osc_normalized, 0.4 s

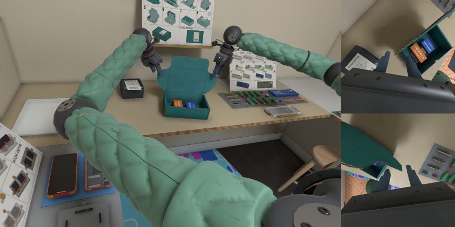R 817 -385 204, 12 5 -99, 32 -95 -1, 44. L 962 -98 188, 10 -52 -85, -98 -22 2, 44. Base. Camera 122 426 600, 66 -51 -56, -54 -83 13

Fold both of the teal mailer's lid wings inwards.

[-0.059, 0.059, -0.070, 0.009, -0.008, 0.003, 0.92, -0.066, -0.046, -0.119, -0.008, -0.007, 0.003, 0.90, 0.000, 0.000, 0.000]
